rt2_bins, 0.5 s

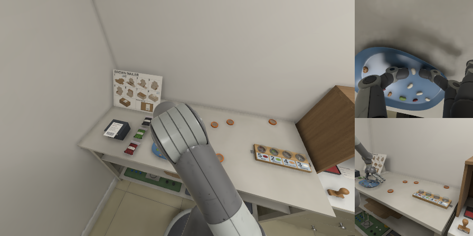R 410 452 10, 7 -8 -99, 65 -75 10, 21, tips 0 -23 158, 30 124 157, 0 21 160, -30 125 157. Base. Camera 10 195 764, 60 33 -73, 48 -88 0

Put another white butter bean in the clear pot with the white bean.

0 128 128 126 128 128 128 240 128 132 128 128 128 128 128 121 128 128 128 128 128 128 128
